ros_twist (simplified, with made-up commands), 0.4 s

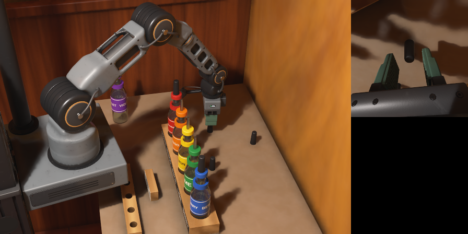R 550 139 63, 0 0 -100, 35 94 0, 42. Base. Camera -74 -1098 1178, 29 72 -63, 93 -37 0

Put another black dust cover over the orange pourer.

twist: {linear: {x: 0.000, y: 0.000, z: -0.079}, angular: {x: 0.00, y: 0.00, z: 0.00}}
gripper: {position: 0.028}
cmd_vel: {linear: {x: 0.000, y: 0.000}, angular: {z: 0.000}}
